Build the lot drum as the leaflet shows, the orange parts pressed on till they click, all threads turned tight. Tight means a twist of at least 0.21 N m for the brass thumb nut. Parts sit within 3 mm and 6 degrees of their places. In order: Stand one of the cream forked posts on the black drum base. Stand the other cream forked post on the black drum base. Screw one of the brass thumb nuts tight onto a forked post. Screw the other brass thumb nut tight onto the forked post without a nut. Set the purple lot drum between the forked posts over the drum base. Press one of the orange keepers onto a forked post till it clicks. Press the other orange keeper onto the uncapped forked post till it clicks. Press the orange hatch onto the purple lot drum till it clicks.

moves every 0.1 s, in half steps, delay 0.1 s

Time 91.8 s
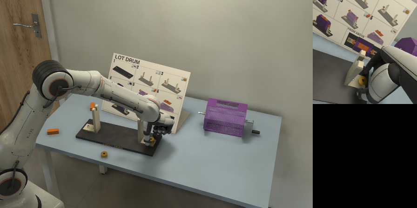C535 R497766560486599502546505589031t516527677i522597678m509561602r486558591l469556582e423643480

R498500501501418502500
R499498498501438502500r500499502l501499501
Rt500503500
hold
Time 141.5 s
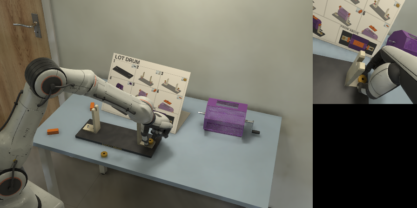C535 R496766556487599505564504576014t521541676i522589677m510564589r486560580l469559572e419640478

Rt500495500i500505500m500500503r500499502
Rm499498510r500498508l501497507
Rt500499500i499502500m499497511l501498505
Rm500497507
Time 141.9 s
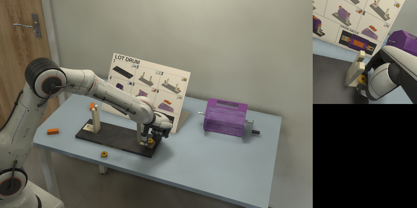C535 R496766556487599505564504576021t521536676i522595677m509563593r486558583l469557575e419640478

R499498498500498500500i499501500m500499505r500500503l501498504
R499496498502490499500r500500503
R500496500502470499500r500500503l501499503
R500498500500448500500m500501502r500500503l500500502
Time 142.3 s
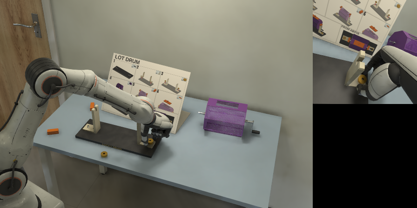C535 R496766556487599505562504578020t521536676i521597678m509560602r486557590l470554581e420640478

R500500500500436500500r500500503l500501502
R498500501501420502500m500501502
R498500501501412502500m500501502
R499500498501442502500m499502502
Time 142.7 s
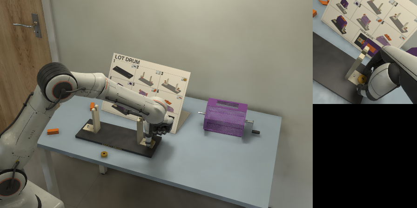C535 R496766557487599498520504598021t521536676i521597678m509560604r486557593l470555584e428646480

R499498498499480503500
hold
hold
R497500499501500502500t500502500i500499500
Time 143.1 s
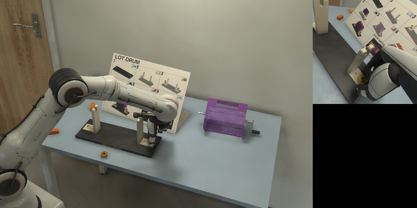C535 R496766556487599495494505600021t521536676i521597678m509562605r486557594l470555584e434651482

Rt500508500i500493500
R497498499501500502500t500512500i501489500
Ri501489500
Rt501501499i501499499
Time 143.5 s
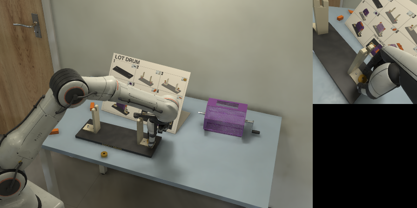C535 R496766556486599495493504600013t521543677i522592678m509562605r486557594l470555584e434652482

Rt502511496i502491496m500500497r500500497l501501498
Rt503522492i503481493m500499495r500500496l501501496
Rt502520494i502483495m500500495r500500496
Rt502516496i501487497m500500495r500500496l501501496
